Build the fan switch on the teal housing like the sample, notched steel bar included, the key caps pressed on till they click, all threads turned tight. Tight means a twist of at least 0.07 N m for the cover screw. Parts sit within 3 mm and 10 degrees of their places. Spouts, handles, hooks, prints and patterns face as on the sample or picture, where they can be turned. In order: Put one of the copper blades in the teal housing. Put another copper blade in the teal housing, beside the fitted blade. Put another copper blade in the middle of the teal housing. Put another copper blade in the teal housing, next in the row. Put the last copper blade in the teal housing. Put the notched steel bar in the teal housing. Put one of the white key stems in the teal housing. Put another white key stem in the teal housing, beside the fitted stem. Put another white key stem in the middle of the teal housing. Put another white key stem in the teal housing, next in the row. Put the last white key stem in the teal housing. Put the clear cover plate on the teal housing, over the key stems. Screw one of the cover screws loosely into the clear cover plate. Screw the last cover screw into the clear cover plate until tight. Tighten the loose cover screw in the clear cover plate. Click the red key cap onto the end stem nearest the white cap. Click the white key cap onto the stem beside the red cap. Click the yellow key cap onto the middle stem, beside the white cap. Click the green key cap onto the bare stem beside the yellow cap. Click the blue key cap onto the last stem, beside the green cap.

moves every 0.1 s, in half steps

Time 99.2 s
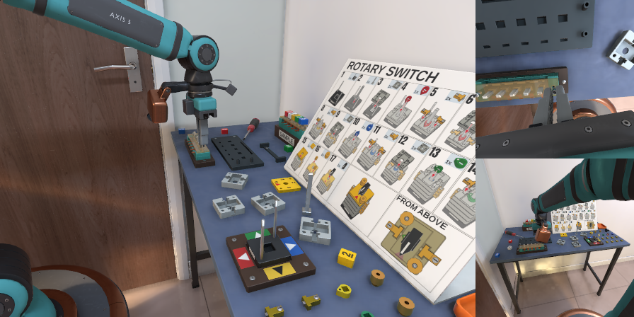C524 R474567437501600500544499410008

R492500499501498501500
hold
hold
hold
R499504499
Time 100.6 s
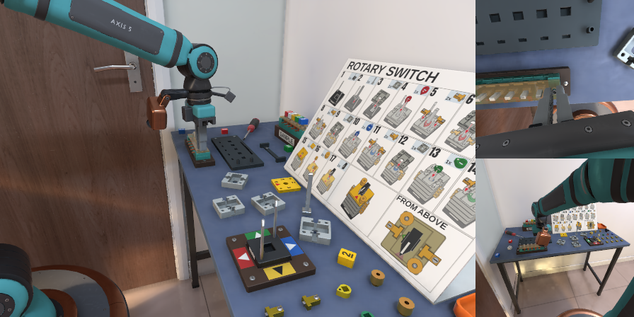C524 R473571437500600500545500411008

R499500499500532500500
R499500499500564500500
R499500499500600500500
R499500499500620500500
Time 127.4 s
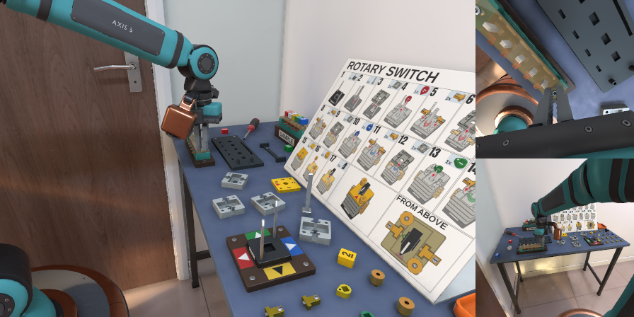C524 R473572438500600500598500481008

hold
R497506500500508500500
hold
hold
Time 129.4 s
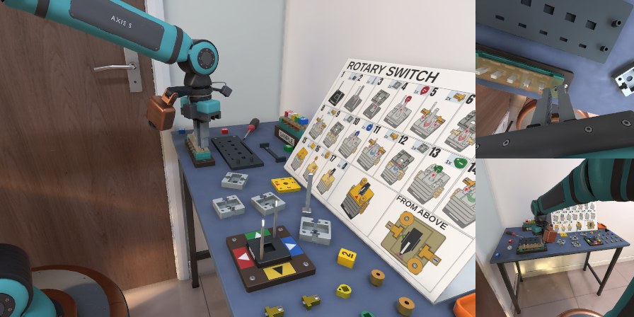C524 R473568438500600500576500435012

R499480499500418500500
R499492499500390500500
R499494499501372499500
R499496499501362499500
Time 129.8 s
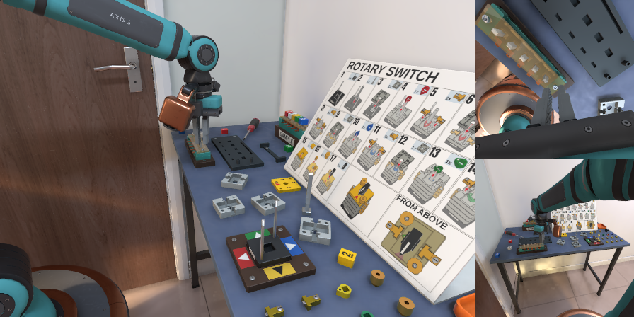C524 R473567438500600500600500491012

R499496499501358499500
R499498499500358500500
R499498499500358500500
R499498499499358499500
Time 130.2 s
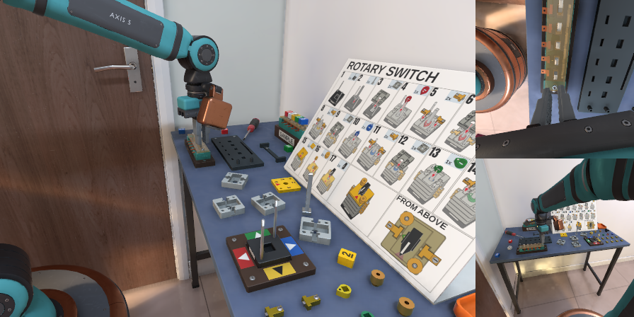C524 R473567438499600500576500565012

R499498499501358499500
R497496500501358499500
R499498499501358499500
R499498499500358500500
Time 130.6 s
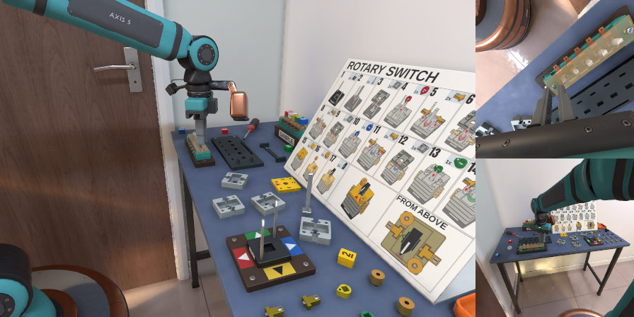C524 R473567438500600500505500600012

R499498499500360500500
R499498499500360500500
R499496499501358499500
R499496499501358499500
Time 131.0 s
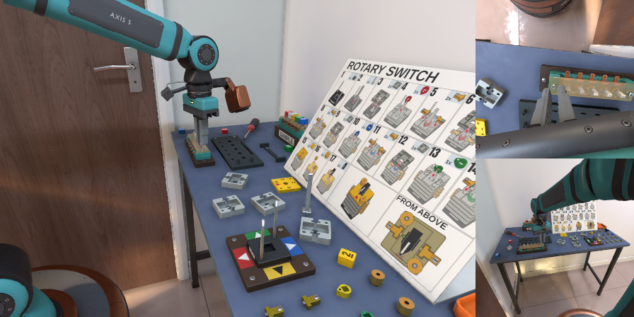C524 R473567438500600500432500573012

R499496499500358500500
R499498499500358500500
R499498499500358500500
R499498499501358501500
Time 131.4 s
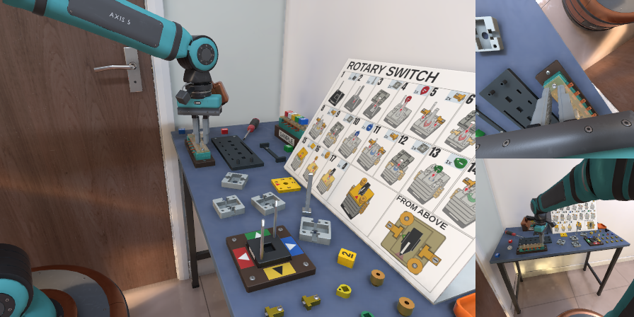C524 R473567438500600500400500502012

R499498499501358501500
R499498499500358500500
R499498499500358500500
R499498499500358500500
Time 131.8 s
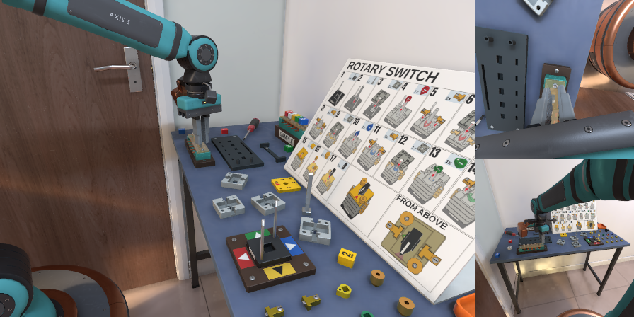C524 R473567438500600500430500429012

R499498499500362500500
R499498499500370500500
R495496507500388500503
R490496525499412501500
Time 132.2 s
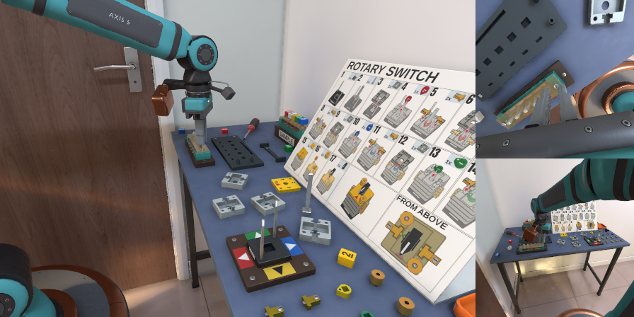C524 R473567438500600500493500400015

R481496551499432501500
R474496576500444500500
R469496592500448500500
R466498600500450500500
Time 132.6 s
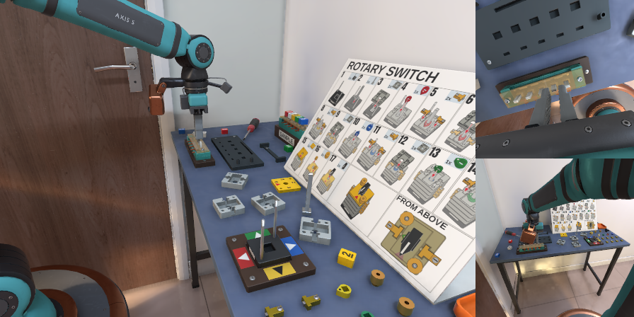C524 R469567450500600500526500403015

R464498601500450500500
R466498603500450500500
R469500592500450500500
R474502574503450500500
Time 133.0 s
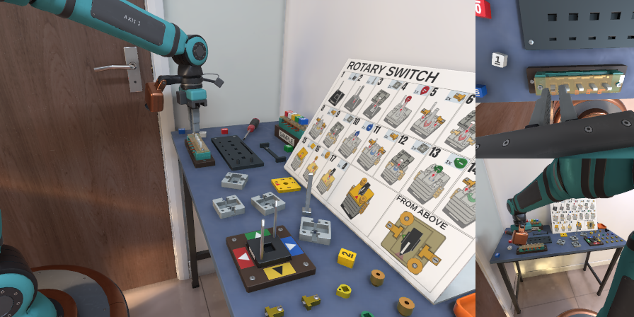C524 R464567467500600499552499415015

R482504548503460500500
R490502525503474500500
hold
hold
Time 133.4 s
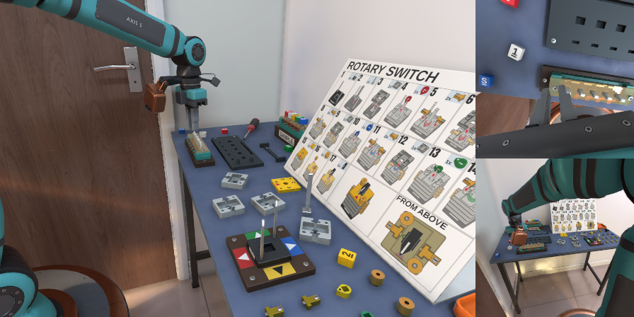C524 R462568471500600500564500423015

hold
hold
R497508497
R497516497
R497520497
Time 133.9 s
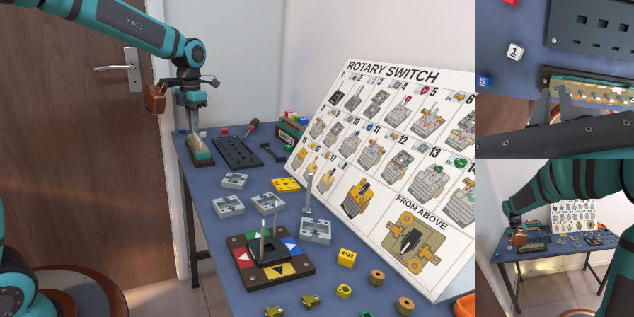C524 R462569471500600500564500423015

R499518499
R499512499
R499508499
hold
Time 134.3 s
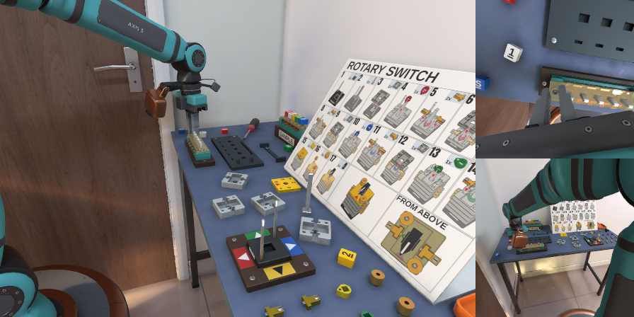C524 R462572471500600500564500423015

hold
R497498497500500500485
hold
hold
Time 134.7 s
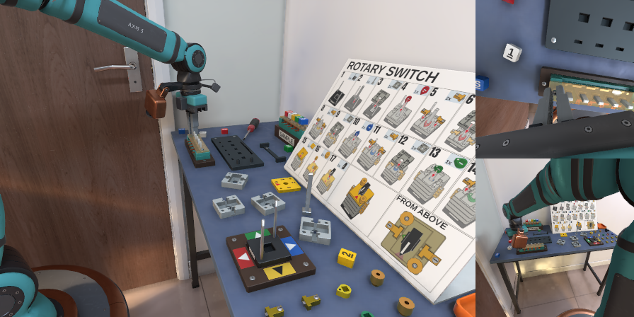C524 R462572471500600500564500423008

hold
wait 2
R499496499500532500500
R499496499500564500500
R499496499500600500500
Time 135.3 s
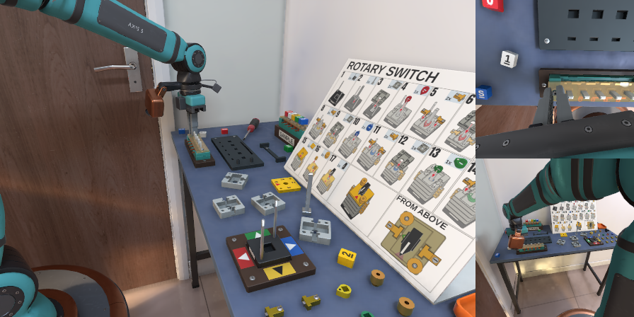C524 R462572471500600500547500412008

R497496497500620500500
R497498497500632500500
R497498497500638500500
R497498497500640500500
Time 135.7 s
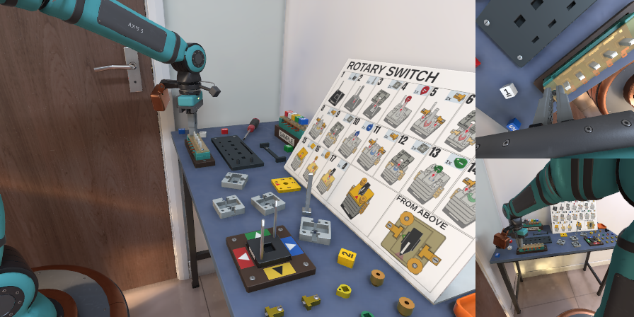C524 R462572471500600500475500403008

R497498497500640500500
R497498497500640500500
R497498497500640500500
R497498497500640500500
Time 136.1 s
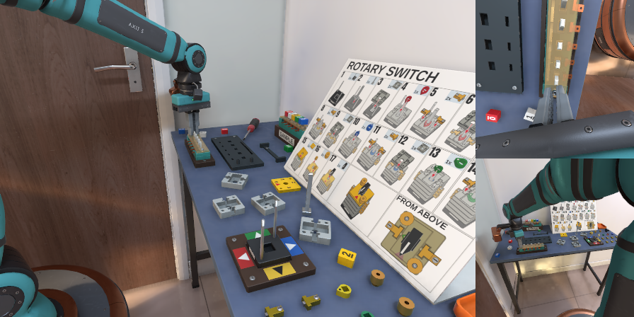C524 R462572471500600500414500449008

R497498497500640500500
R497498497500640500500
R496498498500640500500
R496498498500640500500
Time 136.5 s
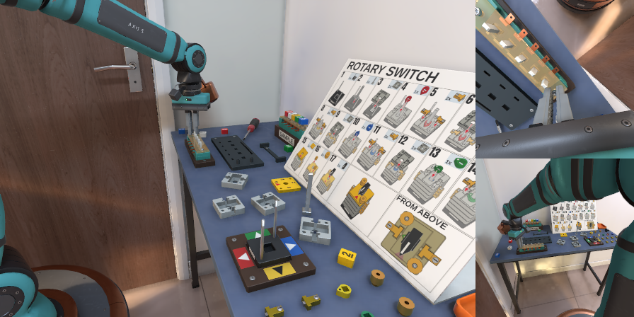C524 R462572471500600500403500526008

R496498498500640500500
R496498498500640500500
R496498498500640500500
R496498498500640500500
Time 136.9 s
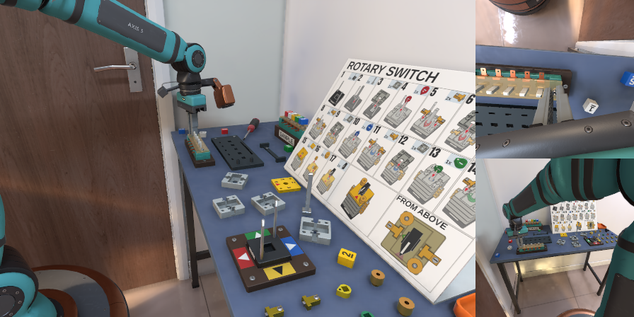C524 R462572471500600500451500587008

R496498498501640501500
R497498500501640501500
R497498500501640501500
R497498500501642501500
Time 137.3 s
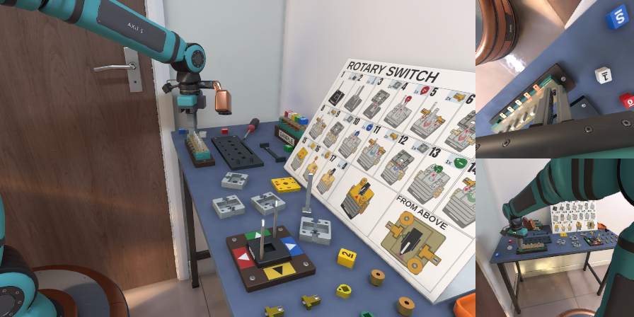C524 R462572471501600500527500596008

R497498500501642501500
R499500499501640501500
R499500499501640501500
R499500499501640501500
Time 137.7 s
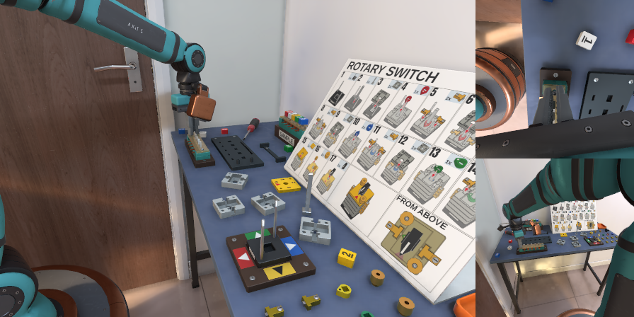C524 R462572471501600500588499548008

R499500499500640500500
R499500499500636500500
R499500499500628500500
R499500499500606500500
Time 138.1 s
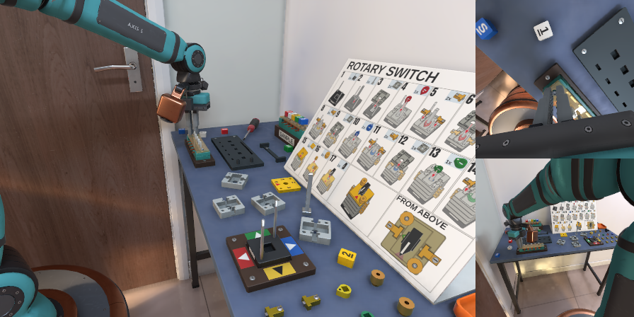C524 R462572471501600500597499475008

R499500499500578500510
R499500499500546500504
hold
hold
